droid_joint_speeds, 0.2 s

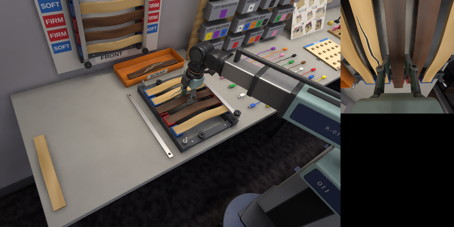R joints 74 84 90 90 3 -83 105, 235 -612 836, 5 0 -100, -1 100 0, 35. Torso joints 638. Base. Camera 726 -148 1517, -43 -47 -77, -84 53 14

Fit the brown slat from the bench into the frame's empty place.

[0.07, 0.00, -0.007, -0.007, 0.00, 0.00, -0.07, 1.00, 0.000, 0.000, 0.000, 0.00]
